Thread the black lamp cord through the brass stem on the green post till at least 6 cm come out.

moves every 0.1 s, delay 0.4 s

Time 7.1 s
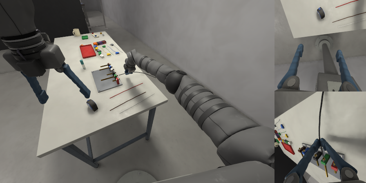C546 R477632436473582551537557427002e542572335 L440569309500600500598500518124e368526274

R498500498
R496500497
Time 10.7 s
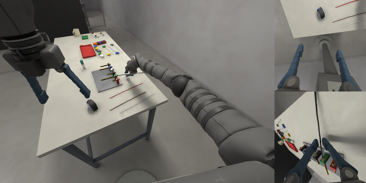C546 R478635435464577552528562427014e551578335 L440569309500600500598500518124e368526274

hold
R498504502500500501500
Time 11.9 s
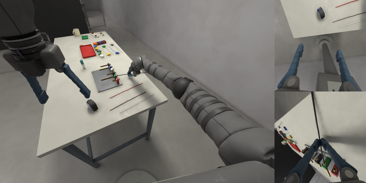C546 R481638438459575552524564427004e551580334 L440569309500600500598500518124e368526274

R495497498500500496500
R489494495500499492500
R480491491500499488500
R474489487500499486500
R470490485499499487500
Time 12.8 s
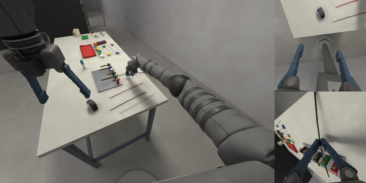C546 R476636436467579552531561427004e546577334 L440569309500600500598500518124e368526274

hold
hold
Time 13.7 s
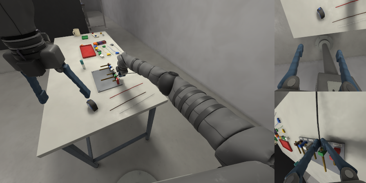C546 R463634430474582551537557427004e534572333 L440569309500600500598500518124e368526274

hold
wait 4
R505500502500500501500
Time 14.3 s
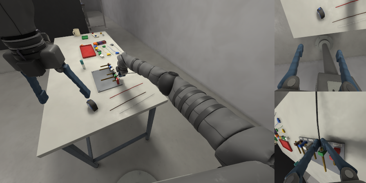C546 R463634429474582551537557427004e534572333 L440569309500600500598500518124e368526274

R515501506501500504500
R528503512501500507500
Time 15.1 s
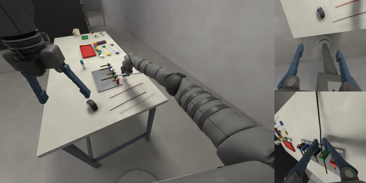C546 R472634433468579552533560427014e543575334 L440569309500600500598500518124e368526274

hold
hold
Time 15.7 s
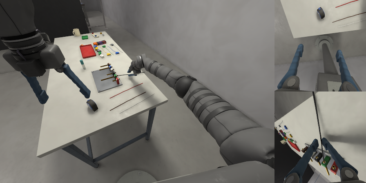C546 R482635437460576552527564428014e555579335 L440569309500600500598500518124e368526274

R498506502499500502500
R496511503499500504486
R496512503
hold
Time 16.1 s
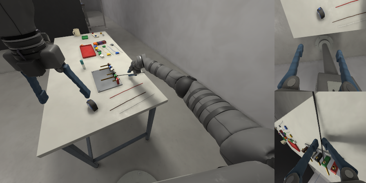C546 R482635437460576552527564428014e555579335 L440569309500600500598500518124e368526274

hold
hold
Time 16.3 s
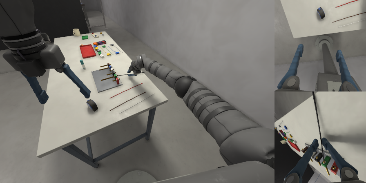C546 R482636438460576552526564428014e554579335 L440569309500600500598500518124e368526274

hold
hold
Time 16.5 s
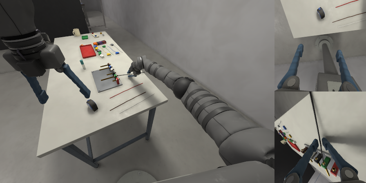C546 R481638438458575551525564427014e552580334 L440569309500600500598500518124e368526274

hold
R495496498500500496500
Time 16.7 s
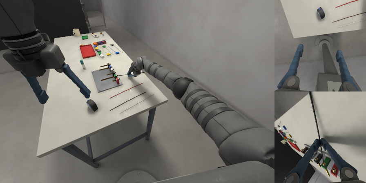C546 R481638438458575551524564427004e552580334 L440569309500600500598500518124e368526274

R489493495500500492500
R481489491500500488500
R475487488499500486500
R471488485499500486500
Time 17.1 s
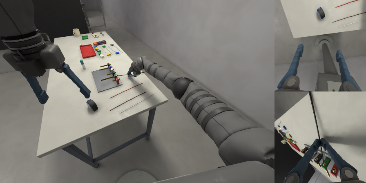C546 R481639438458575551524564427004e552580334 L440569309500600500598500518124e368526274

R468490484499500488500
R468493484500500492500
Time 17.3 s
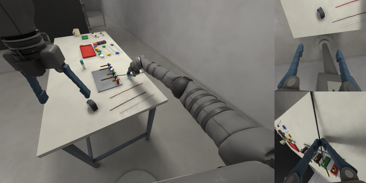C546 R480638438460576551526563427004e550579334 L440569309500600500598500518124e368526274

R470497485
R479498489
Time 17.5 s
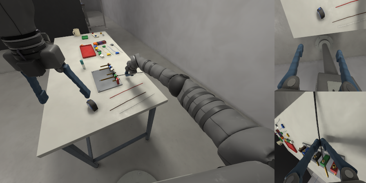C546 R476636436465578551531561427004e546576334 L440569309500600500598500518124e368526274

hold
hold
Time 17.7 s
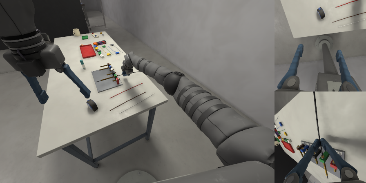C546 R470634433472581551536558427004e541573334 L440569309500600500598500518124e368526274

hold
hold
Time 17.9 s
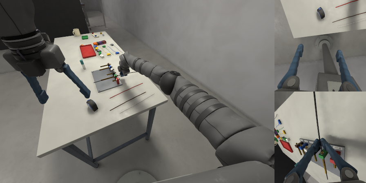C546 R467634431474582551537557427004e536572333 L440569309500600500598500518124e368526274

hold
hold
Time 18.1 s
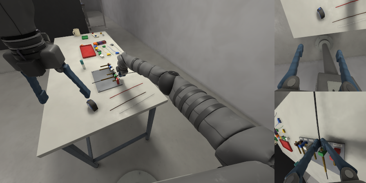C546 R464633430474582551537557427004e535572333 L440569309500600500598500518124e368526274

hold
R500500500500500500518
hold
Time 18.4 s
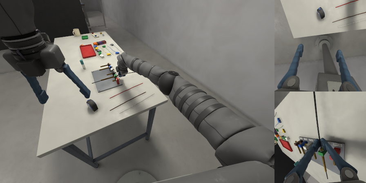C546 R463633430474582551537557427004e534572333 L440569309500600500598500518124e368526274

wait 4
R501498499500500500505e503503500
R504491495
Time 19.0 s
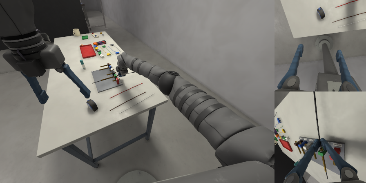C546 R463633430474582551537557427004e534572333 L440569309500600500598500518124e368526274

R509482491500500500512
R515471488
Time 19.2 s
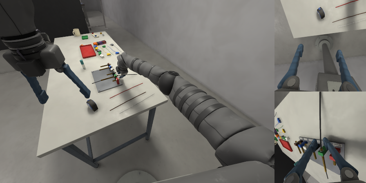C546 R463633430474582551537557427022e534572333 L440569309500600500598500518124e368526274

R520463486500500500514
R523458486
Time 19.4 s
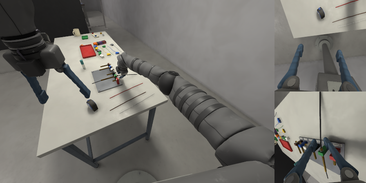C546 R463633430474582551537557427026e535572333 L440569309500600500598500518124e368526274

R525457487499500500508
R522461489
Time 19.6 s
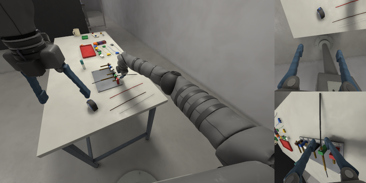C546 R465631428474582551537558427039e538572334 L440569309500600500598500518124e368526274

R518469491
R511481494
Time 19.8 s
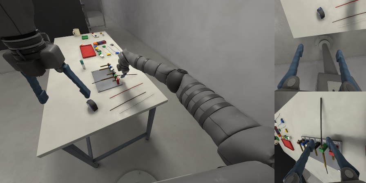C546 R467626426474582552537558427052e545570336 L440569309500600500598500518124e368526274

hold
hold
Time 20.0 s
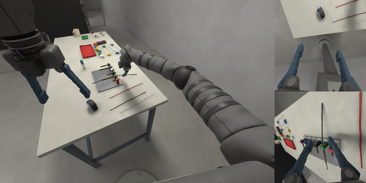C546 R471619424474581552537558427060e552567337 L440569309500600500598500518124e368526274

hold
hold
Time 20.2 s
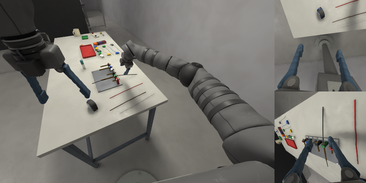C546 R474614423474582552537558427060e557564338 L440569309500600500598500518124e368526274

hold
hold
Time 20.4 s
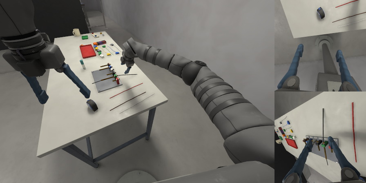C546 R476611422474582551537558427060e559563338 L440569309500600500598500518124e368526274

hold
hold
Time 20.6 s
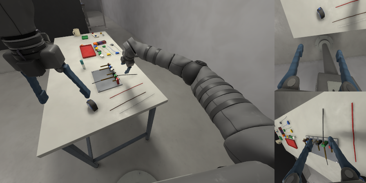C546 R476611422474582551537557427060e559563338 L440569309500600500598500518124e368526274

hold
hold
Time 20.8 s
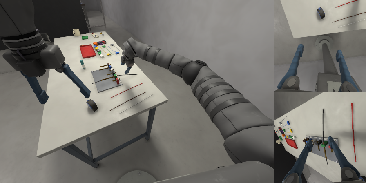C546 R476611422474582551537557427060e559563338 L440569309500600500598500518124e368526274

hold
hold
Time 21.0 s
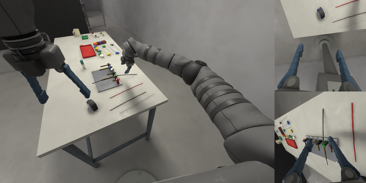C546 R476611422474582551537557427060e559563338 L440569309500600500598500518124e368526274

hold
hold
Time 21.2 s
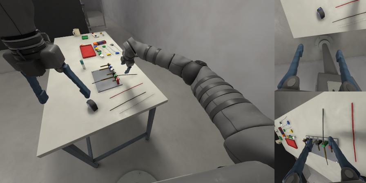C546 R476611422474582551537557427060e559563338 L440569309500600500598500518124e368526274

done
